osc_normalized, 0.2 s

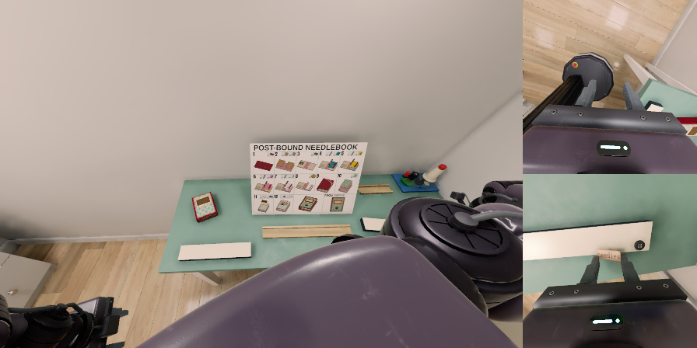R 5 -700 841, 0 0 -100, -56 -83 0, 39. L 252 281 920, 0 0 -100, 98 -19 0, 50. Base. Head -29 52. Camera 118 -38 1484, 54 -30 -78, -48 -88 0

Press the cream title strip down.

[0.004, -0.006, 0.000, 0.000, 0.000, 0.000, 0.22, 0.000, 0.000, 0.000, 0.000, 0.000, 0.000, 0.09, 0.000, 0.000, 0.000, 0.000, 0.000]
